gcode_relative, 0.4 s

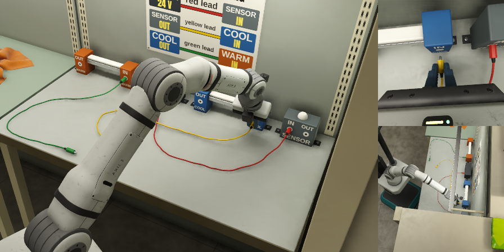R 780 97 56, 38 17 -91, 41 -91 0, 13. Camera -120 -626 917, 52 60 -61, 78 -63 4

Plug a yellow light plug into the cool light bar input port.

G91 G1 X16.4 Y7.7 Z0.9 A0.0 B0.0 C0.0 S0.0
